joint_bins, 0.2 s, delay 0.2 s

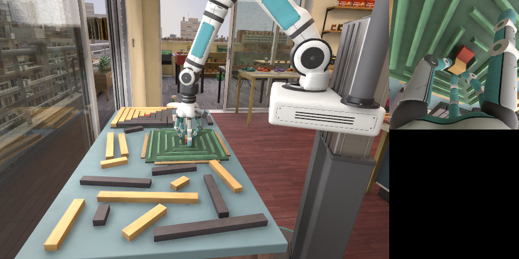R joints -1 35 123 0 22 -2, 483 9 35, 0 0 -100, 100 7 0, 25, tips 0 -20 146, 105 -34 136, 12 17 147, -11 16 145, -99 -32 140. Torso joints 733. Base. Camera 180 906 424, 27 -89 -36, -95 -30 3

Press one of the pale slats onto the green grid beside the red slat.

128 129 128 128 127 128 33 128 128 128 128 128 128 128 128 128 128 128 128 128 128 128 128 128 128 128
